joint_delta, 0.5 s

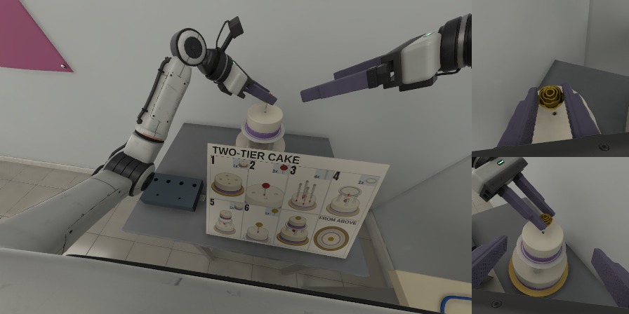R joints 89 63 -65 115 -85 60 7, 524 -147 374, 54 58 -61, 74 -68 0, 128. L joints 55 8 -25 88 57 -82 160, 609 -31 290, 39 -72 -57, -88 -47 -1, 36. Torso joints 384. Base. Camera 146 10 548, 63 8 -77, 13 -99 0

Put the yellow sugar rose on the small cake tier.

L466505497507493521483497 B500500500
